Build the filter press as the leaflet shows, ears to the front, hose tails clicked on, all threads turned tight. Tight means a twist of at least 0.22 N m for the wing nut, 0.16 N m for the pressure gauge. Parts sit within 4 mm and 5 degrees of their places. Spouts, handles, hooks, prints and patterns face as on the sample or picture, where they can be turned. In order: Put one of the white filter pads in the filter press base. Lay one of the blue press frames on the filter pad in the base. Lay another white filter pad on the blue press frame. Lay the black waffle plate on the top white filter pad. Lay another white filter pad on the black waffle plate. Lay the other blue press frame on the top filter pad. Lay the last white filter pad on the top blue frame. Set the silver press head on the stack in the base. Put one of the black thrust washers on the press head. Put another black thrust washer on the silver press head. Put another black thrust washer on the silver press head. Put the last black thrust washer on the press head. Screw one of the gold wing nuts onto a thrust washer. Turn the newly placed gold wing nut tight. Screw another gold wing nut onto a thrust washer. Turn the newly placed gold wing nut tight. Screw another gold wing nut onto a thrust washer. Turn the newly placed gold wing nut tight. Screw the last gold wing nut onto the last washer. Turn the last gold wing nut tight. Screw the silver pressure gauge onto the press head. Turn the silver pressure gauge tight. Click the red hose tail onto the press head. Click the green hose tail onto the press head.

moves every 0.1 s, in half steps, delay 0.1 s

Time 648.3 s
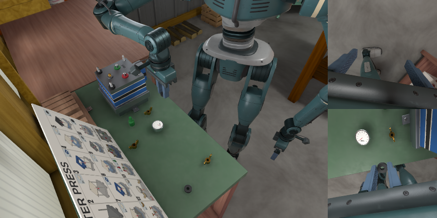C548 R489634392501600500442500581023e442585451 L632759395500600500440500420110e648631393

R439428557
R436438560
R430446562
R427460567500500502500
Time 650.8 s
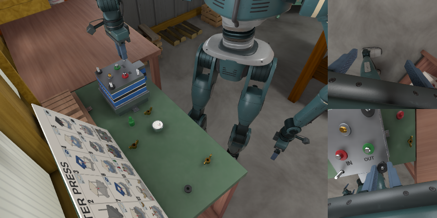C548 R451627433500600501442499581023e445562507 L632759395500600500440500420110e648631393

R500518500
R500514500
hold
hold
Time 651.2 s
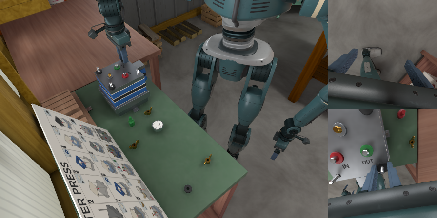C548 R451630433500600501442499581023e445562506 L632759395500600500440500420110e648631393

hold
R500500500500500500510
R500500500500500500508
hold
hold
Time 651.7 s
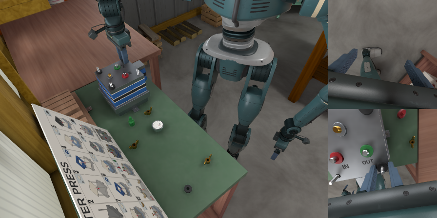C548 R451630433500600501442499581031e445562506 L632759395500600500440500420110e648631393

R500494500
R500482500
R502468498
R505454491500498500500
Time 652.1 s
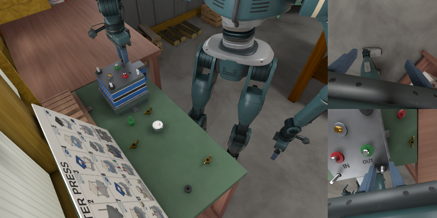C548 R451628433500600501442499581031e445562506 L632759395500600500440500420110e648631393

R514454472496490503500
R526470442494480503500
R537486418492472503500
R543494403490470503500e466538406
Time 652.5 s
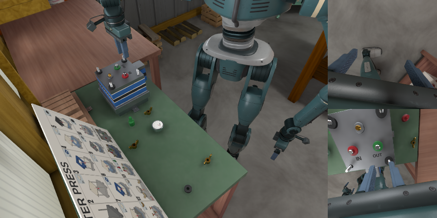C548 R455620424499600498434501575031e441567497 L632759395500600500440500420110e648631393

R548498398488468504500e475536396
R550498396487466506500e483536393
R550502398489466506500e491534394
R548504398488470504500e501530393
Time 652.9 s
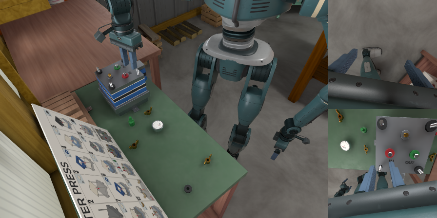C548 R465619403497599490418504557031e437574474 L632759395500600500440500420110e648631393

R549508400490474503506e509526394
R551514402490476503500e516524399
R551516402492478503500e522522402
R550520400492480503500e529518403
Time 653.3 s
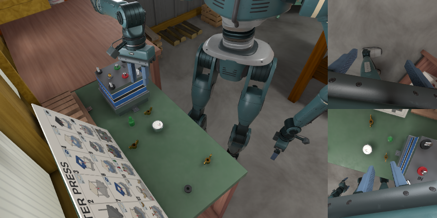C548 R475622382497599483409504540037e440580452 L632759395500600500440500420110e648631393

R549520402492482503500
R549520402492482503500
R549520402492482501500
R549520400492482501500
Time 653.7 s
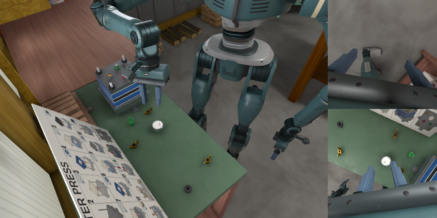C548 R486626361498598478404504527037e448583433 L632759395500600500440500420110e648631393

R549524402492482503500
R547530406492482503500
R544540411492482503500
R539554416492480503500
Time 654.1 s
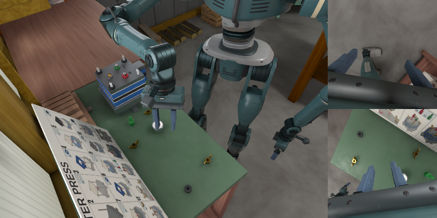C548 R496632341499596474401503514037e460585418 L632759395500600500440500420110e648631393

R536568424492480501500
R533576431492482501500
R530576437492484503500
R526570442494486503500
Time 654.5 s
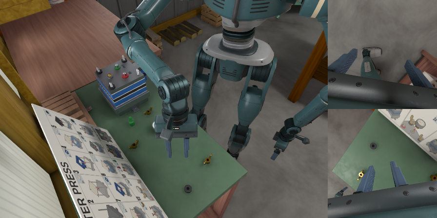C548 R504646325501595470400501500037e473590409 L632759395500600500440500420110e648631393

R520560453494488501500
R513544466494490501500
R507530477496494501500
R504516487
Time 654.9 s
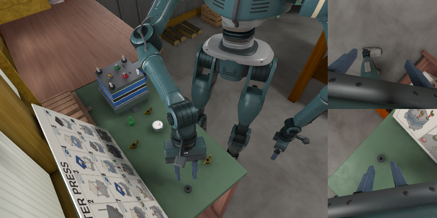C548 R508657316503594467400500491037e483593404 L632759395500600500440500420110e648631393

hold
R498502498
hold
hold
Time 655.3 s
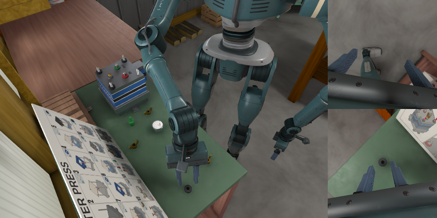C548 R508658315503594466400500491037e485593404 L632759395500600500440500420110e648631393

hold
R500504500
R500510498500498500500
R501518494
R503524492
